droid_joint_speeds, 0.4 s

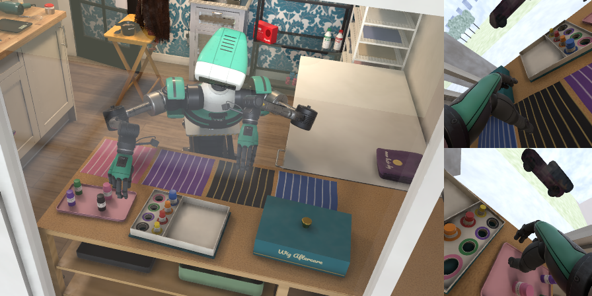R joints 105 62 -60 82 62 -83 32, 673 -420 918, 1 -1 -100, 96 -30 1, 43, tips 15 18 125, 24 75 125, 6 76 125, -10 41 66, -22 40 59. L joints 117 29 -65 98 70 -93 48, 585 22 976, 0 0 -100, -96 29 0, 96, tips 15 12 123, 21 -106 124, 4 -106 125, -13 -107 122, -28 -104 102. Torso joints 86. Base. Camera 1880 -330 1993, -79 17 -59, 16 99 7

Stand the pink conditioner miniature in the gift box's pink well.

[-0.19, 0.59, 0.14, 0.37, 0.28, 0.09, -0.14, 0.55, 0.000, 0.000, 0.000, 0.000, 0.000, 0.000, 0.000, 0.000, 0.000, 0.000, 0.000, 0.000, 0.000, 0.000, 0.000, 0.00, 0.00, 0.00, 0.00, 0.00, 0.00, 0.00, 0.00, 0.000, 0.000, 0.000, 0.000, 0.000, 0.000, 0.000, 0.000, 0.000, 0.000, 0.000, 0.000, 0.000, 0.000, 0.000, 0.000, 0.000, 0.000, 0.000]
